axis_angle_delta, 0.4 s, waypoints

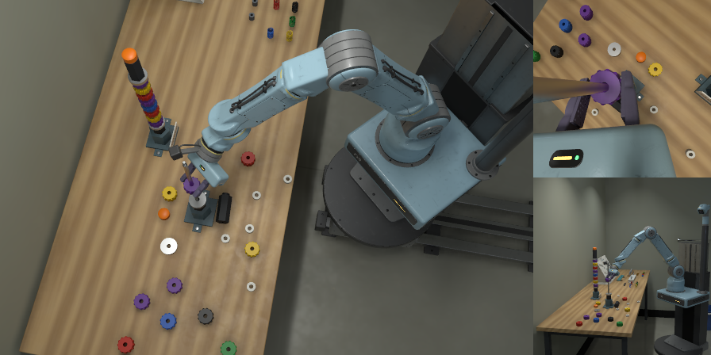R 631 -209 933, 74 4 -67, 5 -100 -1, 39. Base. Camera 760 268 2211, -21 -27 -94, -80 60 1

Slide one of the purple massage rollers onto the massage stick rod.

position: 0.0 0.0 -8.0; rotation: -0.82 0.57 0.05 0.5; gripper: 3.0
base: 0.0 0.0 0.0
